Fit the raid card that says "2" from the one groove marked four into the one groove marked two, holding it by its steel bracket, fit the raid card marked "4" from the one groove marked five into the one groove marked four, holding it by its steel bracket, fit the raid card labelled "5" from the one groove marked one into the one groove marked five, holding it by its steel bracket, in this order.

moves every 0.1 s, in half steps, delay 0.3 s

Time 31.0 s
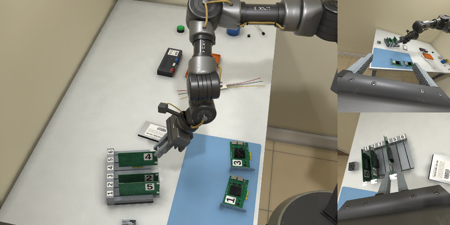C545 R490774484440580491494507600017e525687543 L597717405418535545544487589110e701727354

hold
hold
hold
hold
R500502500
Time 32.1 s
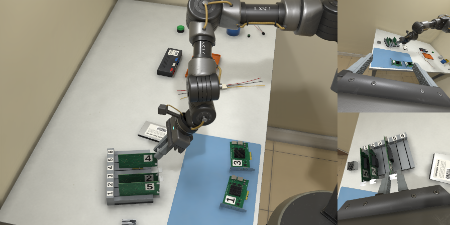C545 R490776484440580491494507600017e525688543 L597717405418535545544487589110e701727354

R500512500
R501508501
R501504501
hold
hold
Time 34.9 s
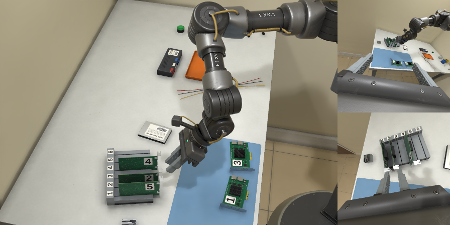C545 R499769465439579491493507600022e526684524 L597717404418535545544487589110e701727354

R499502499e499504499
hold
hold
hold
hold
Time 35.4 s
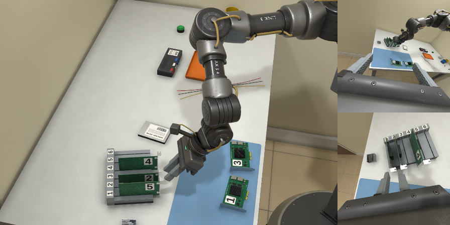C545 R498771461439579490493507600022e527686519 L597717405418535545544487589110e701727354

R494506500
R489514497
R483522497
R480524497
R480524497
R482522498
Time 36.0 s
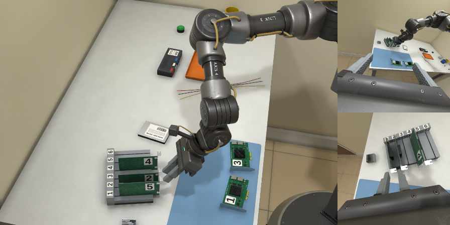C545 R496774461439579490493507600022e527688519 L597717405418535545544487589110e701727354

R486518497
R492512497
hold
hold
hold
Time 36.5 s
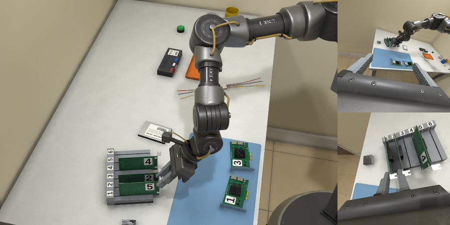C545 R492779460439579490493507600022e527691519 L597717405418535545544487589110e701727354

R499500501500500500487
hold
hold
hold
hold
hold
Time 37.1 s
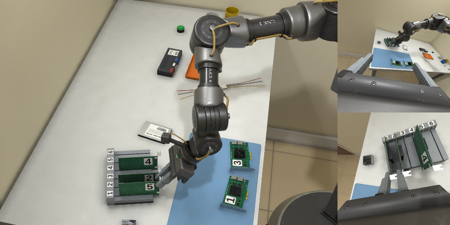C545 R492779460439579490493507600018e527691519 L597717405418535545544487589110e701727354

R500492500
R500482500
R500472500501500501500
R501466501
R501448501
R500430506
R500418508
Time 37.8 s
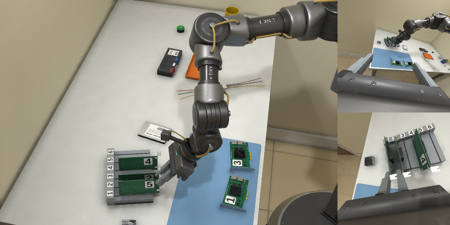C545 R492775460439578490493507600017e527689519 L597717405418535545544487589110e701727354

R500420517e501444521
R496438540e499448537
R494460564e497454555
R493482585e494474578
R491494597e495486593
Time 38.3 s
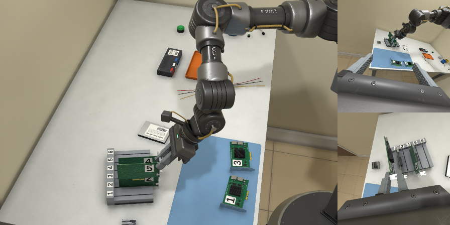C545 R491758463439578490493507600017e527679523 L597717405418535545544487589110e701727354

R492504599
R492508590
R494528566
R496550545
R498570521
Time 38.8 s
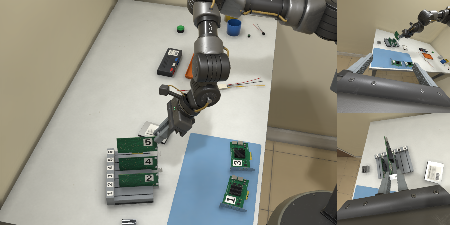C545 R490755485439578490493507600017e526673543 L597717405418535546544487589110e701727354

R498576504
R500564497
R500544497
R501524499
R501512499
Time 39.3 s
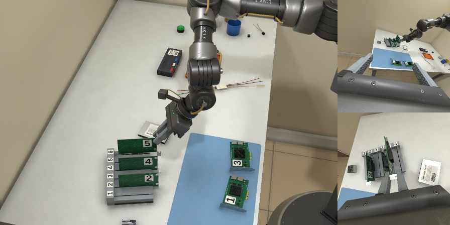C545 R489771492439579491493506600017e526684551 L597717405418535545544487589110e701727354

hold
hold
hold
R501502501
R501504501
R500508500
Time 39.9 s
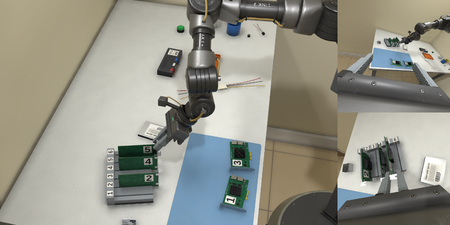C545 R489774492439578491493507600017e525686551 L597717405418535545544487589110e701727354

R500508500
R500512500
R500512500
R500514500
R501512499
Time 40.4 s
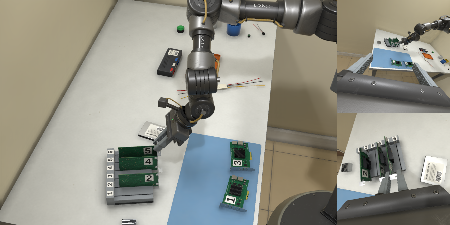C545 R489776492439578491493507600017e525687551 L597717405418535545544487589110e701727354

R501510499
hold
hold
R500502500500500500510
R500502500500500500505
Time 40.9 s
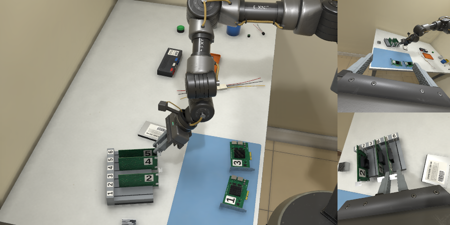C545 R489779492439578491493507600017e525689550 L597717405418535545544487589110e701727354

hold
hold
hold
R501498501
R501496501
